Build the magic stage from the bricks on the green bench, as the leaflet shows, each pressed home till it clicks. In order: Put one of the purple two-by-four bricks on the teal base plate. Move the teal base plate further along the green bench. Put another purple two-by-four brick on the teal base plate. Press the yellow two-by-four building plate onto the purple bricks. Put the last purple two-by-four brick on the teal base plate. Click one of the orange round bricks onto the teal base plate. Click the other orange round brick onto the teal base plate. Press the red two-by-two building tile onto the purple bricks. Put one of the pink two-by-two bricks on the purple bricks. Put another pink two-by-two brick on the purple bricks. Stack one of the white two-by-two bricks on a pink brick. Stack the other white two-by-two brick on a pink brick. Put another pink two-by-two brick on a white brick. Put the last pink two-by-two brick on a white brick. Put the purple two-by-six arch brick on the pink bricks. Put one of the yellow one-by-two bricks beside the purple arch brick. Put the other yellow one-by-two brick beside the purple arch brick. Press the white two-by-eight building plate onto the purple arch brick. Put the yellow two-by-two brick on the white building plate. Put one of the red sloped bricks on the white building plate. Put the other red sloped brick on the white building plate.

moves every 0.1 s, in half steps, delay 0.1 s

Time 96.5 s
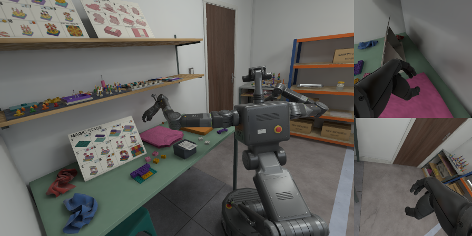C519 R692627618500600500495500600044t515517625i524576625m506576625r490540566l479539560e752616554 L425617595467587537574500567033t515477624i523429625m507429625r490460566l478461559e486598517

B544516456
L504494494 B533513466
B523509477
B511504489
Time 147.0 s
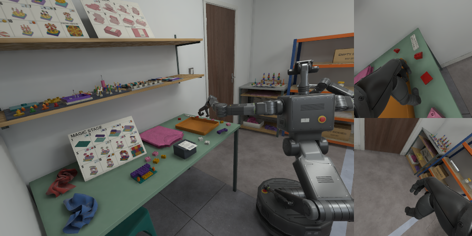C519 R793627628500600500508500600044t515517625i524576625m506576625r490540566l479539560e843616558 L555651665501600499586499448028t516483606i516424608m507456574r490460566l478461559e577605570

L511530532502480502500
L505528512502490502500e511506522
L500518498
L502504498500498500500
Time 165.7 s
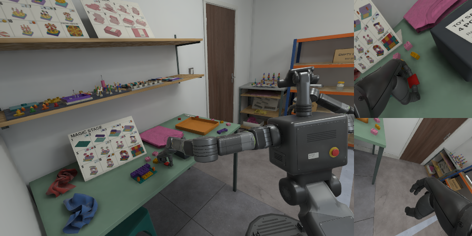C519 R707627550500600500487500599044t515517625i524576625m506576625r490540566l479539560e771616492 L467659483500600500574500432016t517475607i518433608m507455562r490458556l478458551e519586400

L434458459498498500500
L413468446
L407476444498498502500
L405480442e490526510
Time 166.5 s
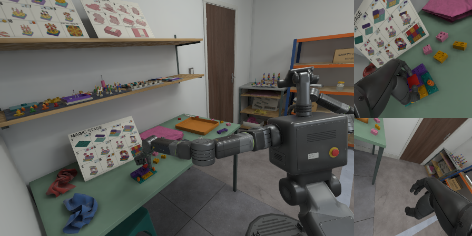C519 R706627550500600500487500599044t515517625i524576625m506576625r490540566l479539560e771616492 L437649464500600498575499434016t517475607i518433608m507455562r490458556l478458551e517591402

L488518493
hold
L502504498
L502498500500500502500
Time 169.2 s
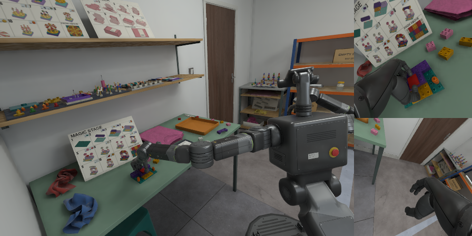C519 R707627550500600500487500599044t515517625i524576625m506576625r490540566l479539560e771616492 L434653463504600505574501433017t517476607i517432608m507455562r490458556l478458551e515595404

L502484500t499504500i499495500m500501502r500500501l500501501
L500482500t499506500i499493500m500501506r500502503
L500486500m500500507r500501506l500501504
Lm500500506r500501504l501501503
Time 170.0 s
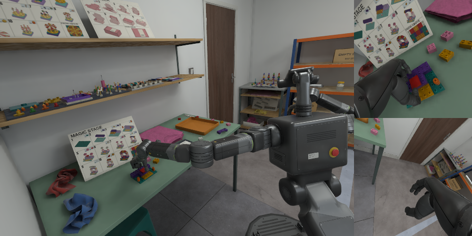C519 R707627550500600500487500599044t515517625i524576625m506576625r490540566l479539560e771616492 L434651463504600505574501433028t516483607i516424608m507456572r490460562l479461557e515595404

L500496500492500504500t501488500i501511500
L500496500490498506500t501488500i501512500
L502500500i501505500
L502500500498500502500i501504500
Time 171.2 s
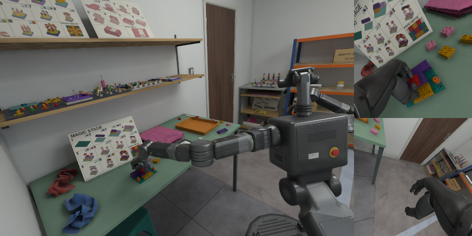C519 R707627550500600500487500599044t515517625i524576625m506576625r490540566l479539560e771616492 L433653462500600501575501433006t517469605i518440606m506457572r490460565l478461558e515594404

L502520502t500497500m500500497r500500497l501499498
L502522502t500498501i499499501m500500497l501499498
L502526502t500500502i499498502m500500497r500500497l500500498
L498500500500500500500t500502502i499497503r500499498l500500498
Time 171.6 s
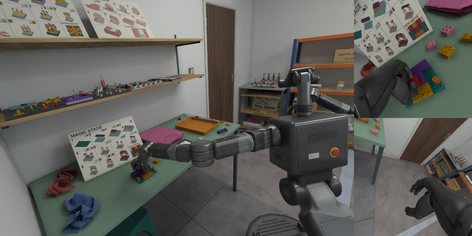C519 R707627550500600500487500599044t515517625i524576625m506576625r490540566l479539560e771616492 L433654462500600502575502434000t517465603i519443604m506457568r490460561l479460555e515594405

L500500500498500498500m500499499l500500499
Lm500499501r500499501l500500501
hold
Lm500500502
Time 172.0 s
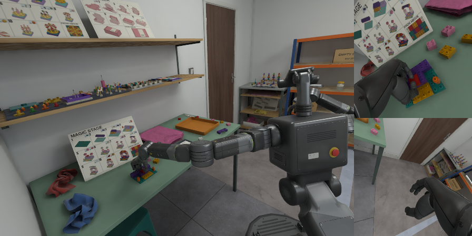C519 R707627550500600500487500599044t515517625i524576625m506576625r490540566l479539560e771616492 L433654462500600502575501434002t517466604i519442605m506456567r490459560l478460554e515594404

Lr500500501l501500501
L502504502498502500500i499498502
L502492502t500502502i499497502m500500501r500500501
L502474502m500500502r500500501l500501501
L502458500m500500505r500501504l500501504
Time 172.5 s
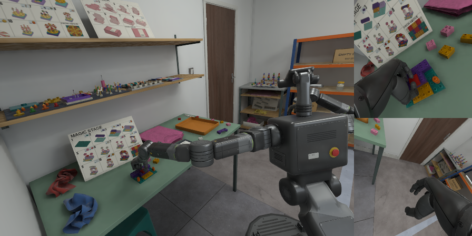C519 R707627550500600500487500599044t515517625i524576625m506576625r490540566l479539560e771616492 L433653463500600501574501433004t517467606i518440607m506456569r490459561l479460555e515594404

L502452500t500501500i500498500m500500505r500501504
L502464500t500501500i500499500m500500503l500500502
L502482500l500500501
Lm500500501r500500501
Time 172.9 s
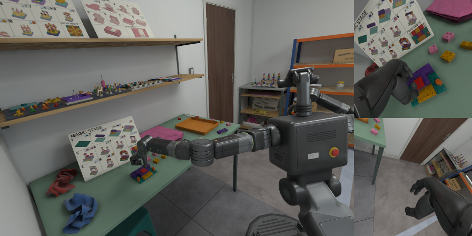C519 R707627550500600500487500599044t515517625i524576625m506576625r490540566l479539560e771616492 L433646462500600501575500433006t517468606i518437607m506456574r490460565l478461559e516592404

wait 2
Li500500501
Lt501504505i499494508m500499504
Lt501515515i500480517m499492527
Lt499533518i502466516m498467546
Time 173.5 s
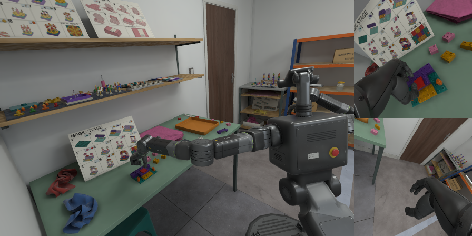C519 R707627550500600500487500599044t515517625i524576625m506576625r490540566l479539560e771616492 L433646462500600501574500433011t518471609i517433613m506456577r490460566l478461559e516592404

Lt499536511i503469508m500445543
Lt499524502i503480499m501452522
Lt498512498i505492498m501473504
Lt498506499i504496499m501486500
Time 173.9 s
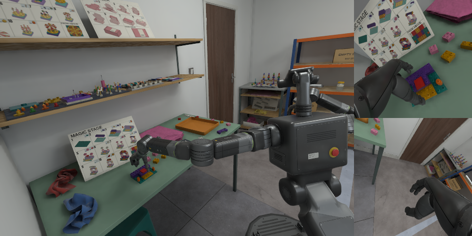C519 R707627550500600500487500599044t515517625i524576625m506576625r490540566l479539560e771616492 L433646462500600501574500433091t517507624i520398626m506404626r490460566l478461559e516592404

Lm500492500
Lm500495500
Lt500501500
Lt500498501i500501501
L508488506t500489502i500506501m500506500
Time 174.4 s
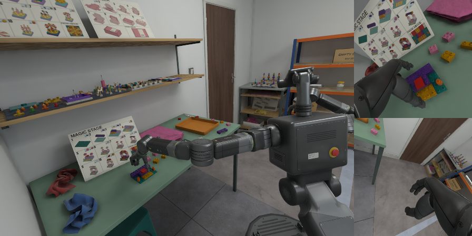C519 R707627550500600500487500599044t515517625i524576625m506576625r490540566l479539560e771616492 L433646462500600501574500433096t515512623i524395624m506394626r490460566l478461559e516592404

L517474513t500484501i500511501m500511500
L535464530498502500500i500513500m500511500
L558464553498504500500t500491500i500511500m500511500
L575468569500506500500t500490500i500511500m500512500
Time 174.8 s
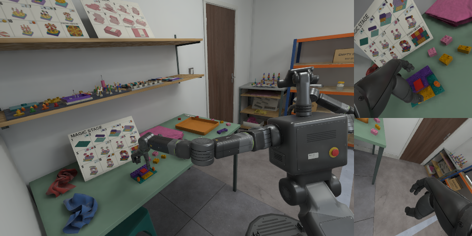C519 R706627550500600500487500599044t515517625i524576625m506576625r490540566l479539560e771616492 L436642465500600500574500433077t515497625i524407626m506404626r490460566l478461559e516591403

L581470574500508500500t500493500i500505500m500512500
L581470574500508500500t500495500i500504500m500505500
L583470574500508500500t500501500i500499500
L581470572500506498500t500496500i500503500m500501500r500500499l501500499
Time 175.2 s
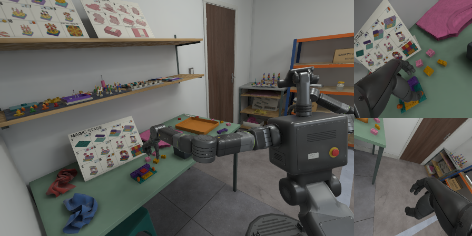C519 R707627550500600500487500599044t515517625i524576625m506576625r490540566l479539560e771616492 L452636479500600500571500430058t515489625i524416626m506417626r490460566l478461560e518586401

L583470574500508498500t500499500m500503500r499500500l501500500
L581470574500508500500t500498500i500501500m500502500r499500500e487508523
L581470572500508500500t500494499i500503500m500505499r500500498l500500499
L571472563500506500500t500500499i500501500m500501500r501500500l500500501
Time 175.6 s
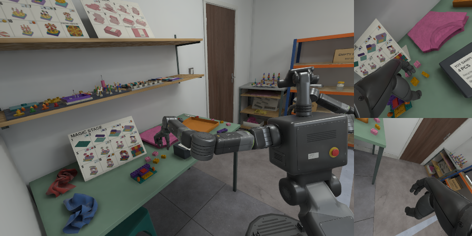C519 R707627550500600500487500599044t515517625i524576625m506576625r490540566l479539560e771616492 L468631494500600499567500426054t515487625i524418626m506418626r490460566l479461559e517586404

L558478551t500501500
L542484538500504500500r500500501l500500501
L529488527
L519492515
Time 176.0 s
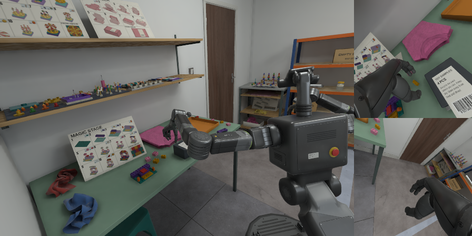C519 R707627550500600500487500599044t515517625i524576625m506576625r490540566l479539560e771615492 L480626505499600499565500424052t515487624i524419626m506420626r490460566l479461560e514588410

hold
hold
L502498500
hold
B501499499
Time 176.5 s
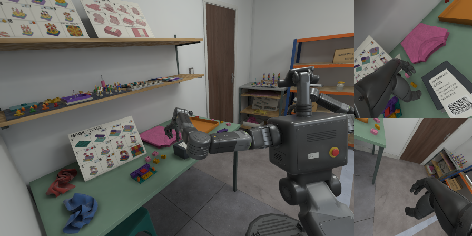C519 R707627550500600500487500599044t515517625i524576625m506576625r490540566l479539560e771615492 L482625507500600499564500423052t515487624i524419626m506420626r490460566l478461560e513588411

B505494496
B514486490
L506496504500500500500 B523477483
B531468477
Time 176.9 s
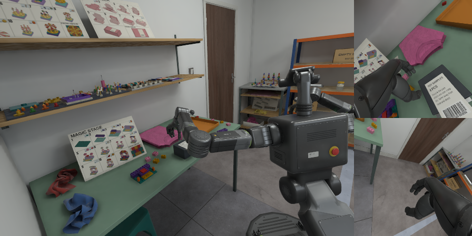C519 R712626552501600501489499599044t515517625i524576625m506576625r490540566l479539560e775615493 L487625513500600500563500422052t515487624i524419626m506420626r490460566l478461560e515588416

B537461472
B540457469
B543454467
B543455467
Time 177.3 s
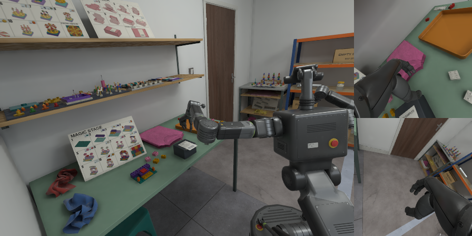C519 R738627565500600500497500600044t515517625i524576625m506576625r490540566l479539560e793615499 L511625546500600500556500417052t515487624i524419626m506420626r490460566l478461560e529588444

B540457469
B536462473
L498498494 B531468477
B523476482
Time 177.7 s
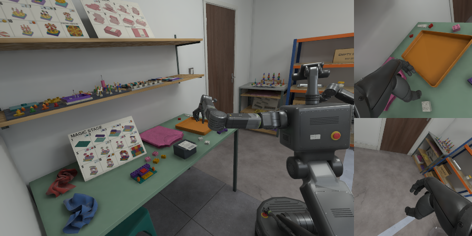C519 R766627576500600500506500600044t515517625i524576625m506576625r490540566l479539560e815615505 L538625577500600499548500412052t515487624i524419626m506420626r490460566l478461560e547588475

B514485489
hold
hold
hold
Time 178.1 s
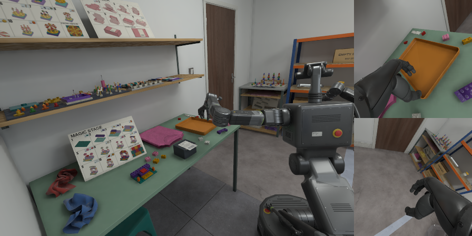C519 R775627578500600500509500600044t515517625i524576625m506576625r490540566l479539560e825615507 L546625586500600499546500411052t515487624i524419626m506420626r490460566l478461560e555588486

hold
hold
hold
hold
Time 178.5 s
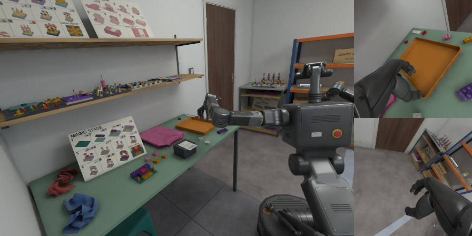C519 R774627578500600500509500600044t515517625i524576625m506576625r490540566l479539560e824615507 L546626586500600500546500411052t515487624i524419626m506420626r490460566l478461560e555588486

hold
L504498500
L520504509500502500500
L543510522
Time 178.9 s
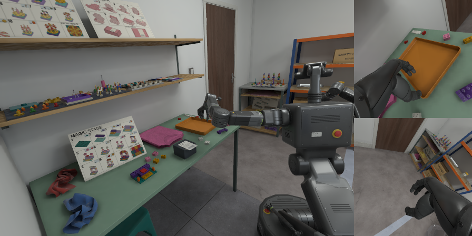C519 R774627578500600500509500600044t515517625i524576625m506576625r490540566l479539560e824615507 L546626586500600500546500411052t515487624i524419626m506420626r490460566l478461560e555588486

L568518537500504500500
L586524548500506500500
L595528554500508500500
L597528556500508500500
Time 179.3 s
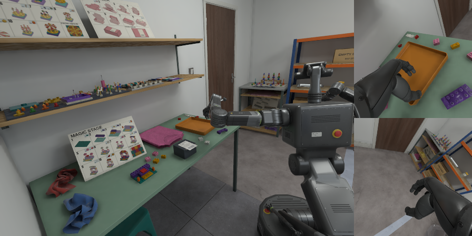C519 R774627578500600500509500600044t515517625i524576625m506576625r490540566l479539560e824615507 L560630594500600499543500410052t515487624i524419626m506420626r490460566l478461560e554592493

L599528556502508500500
L599528554500508500500
L599528554500506500500
L599528556500506500500
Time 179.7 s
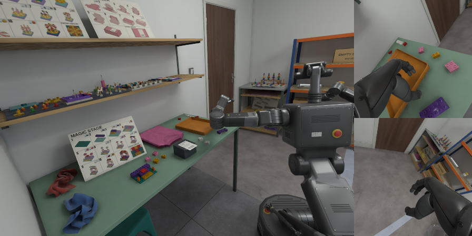C519 R774627578500600500509500600044t515517625i524576625m506576625r490540566l479539560e824615507 L579636605500600499538499407052t515487624i524419626m506420626r490460566l478461560e555601509

L599528554502508500500e532546589
L594528550502508500500e536540582
L576530541502506500500e533532565
L553532528500504500500
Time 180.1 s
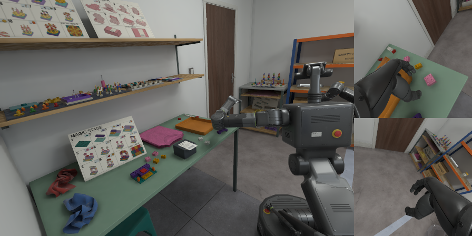C519 R774627578500600500509500600044t515517625i524576625m506576625r490540566l479539560e824616507 L599642616500600500533500406052t515487624i524419626m506420626r490460566l478461560e561611527

L529532513
L510528504
L500518500
hold
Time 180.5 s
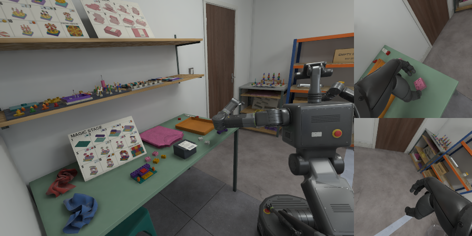C519 R774627578500600500509500600044t515517625i524576625m506576625r490540566l479539560e824615507 L604649618500600500532500405052t515487624i524419626m506420626r490460566l478461560e564615533

hold
hold
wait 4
L498508494500494500500t500495500i500505500m500505500
L498518490502488500500
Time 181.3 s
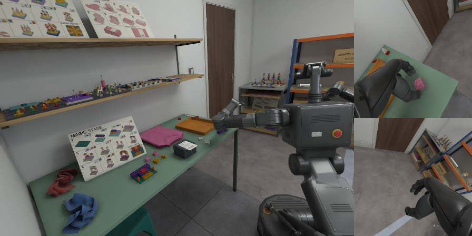C519 R774627578500600500509500600044t515517625i524576625m506576625r490540566l479539560e824615507 L604649618500600500532500405052t515487624i524419626m506420626r490460566l478461560e564615533

L500524492t500495500i500505500m500505500
L500522496500496500500t500496500i500505500m500505500
L500516498t500496500i500506500m500505500
L500508498t500496500i500506500m500505500
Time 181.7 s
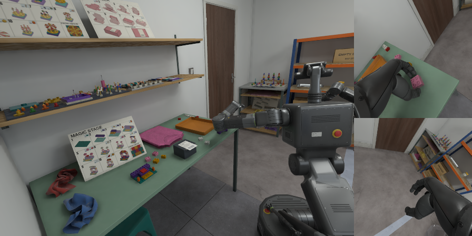C519 R774627578500600500509500600044t515517625i524576625m506576625r490540566l479539560e824615507 L604654617500600500537500407039t515481625i524426626m506427626r490460566l478461560e564616532

L502502498t500496500i500506500m500506500
Lt500496500i500506500m500506500
Lt500495500i500506500m500506500
Lt500499500i500501500m500501500
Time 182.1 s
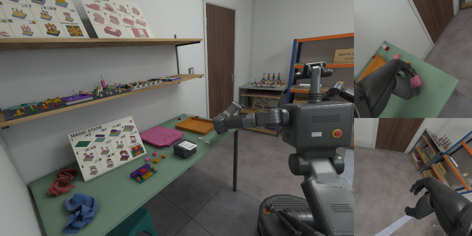C519 R774627578500600500509500600044t515517625i524576625m506576625r490540566l479539560e824615507 L604655617500600500537500407029t515477625i524433626m506433626r490460566l478461560e564617532

Lt501489498i499505499m500504498r500500499l500500499
Lt501479494i499509497m500509496r500500497l501500497
Lt502473491i498513495m500512494
Lr500500497l501499497
Lt502474492i498514496m499514495r500500497l501500497
L498488498l501500498
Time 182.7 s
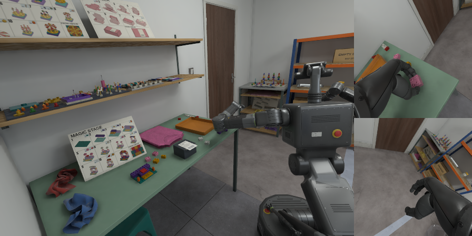C519 R774627578500600500509500600044t515517625i524576625m506576625r490540566l479539560e824615507 L604655617500600500537500407026t515475624i523434625m507434625r490460563l479461557e564617532

L496468496r500500497l500500498
L477452489
L449448478m500513495r500499497l500500498
L423456469
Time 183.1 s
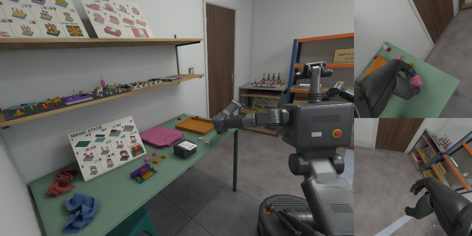C519 R774627578500600500509500600044t515517625i524576625m506576625r490540566l479539560e824615507 L602650617500600500537500407026t515476624i523435626m506435625r490460559l479460554e564615531

L408466464l500499498
L402474462
L402474460r499499499
L402474460
